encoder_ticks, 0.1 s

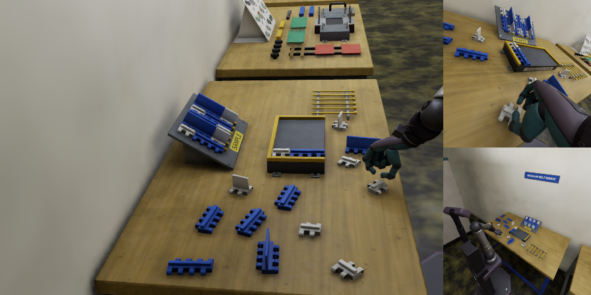R joints -96 18 -50 119 -35 45 121, 390 233 38, 15 15 -98, 72 -69 0, 7, tips 18 31 106, 18 63 108, 6 43 74, -10 41 66, -21 39 60. Torso joints 530. Base. Camera 528 1477 766, 20 -87 -45, -98 -18 -8
953,2253,1480,3400,1651,2564,3420,7,18,31,106,18,63,108,6,43,74,-10,41,66,-21,39,60,530,0,0,2048

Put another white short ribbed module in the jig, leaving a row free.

961,2261,1483,3406,1654,2543,3419,7,18,31,106,18,62,108,6,43,73,-10,41,65,-21,39,59,530,0,0,2048
